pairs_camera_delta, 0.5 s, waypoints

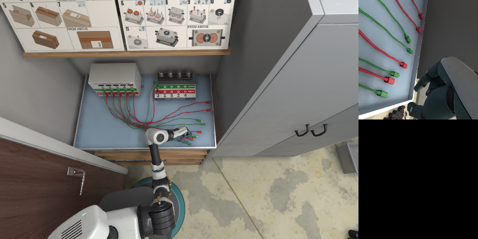R 51 114 1143, 61 58 54, 53 -80 27, 10, tips 15 29 124, 15 65 125, 7 43 74, -10 40 66, -22 39 60. Base. Camera 2094, -1 -34 -94

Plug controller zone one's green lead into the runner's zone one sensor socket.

position x=+5 y=+12 z=+8 rotation rx=-2.5 ry=+2.1 rz=-1.3 grip=+1 thumb thumb_x=+0 thumb_y=+0 thumb_z=+0 index index_x=+0 index_y=+0 index_z=-1 middle middle_x=+0 middle_y=+0 middle_z=+0 little little_x=+0 little_y=+0 little_z=+0 | base forward=+0 left=+0 turn_left=+0.0
